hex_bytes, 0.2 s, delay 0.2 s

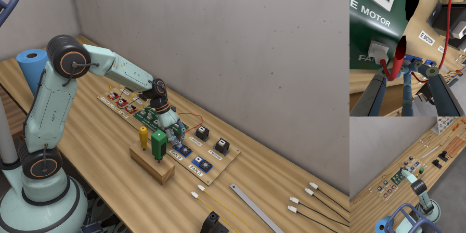R 44 777 668, 42 83 -36, 59 -55 -59, 1, tips 0 -5 145, 10 4 146, -9 4 145. Base. Camera 1679, 3 69 73, 100 -4 0

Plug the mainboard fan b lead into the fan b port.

80580C7F9800800800FFF8007BF81A95B8738E76B28738DA800800800
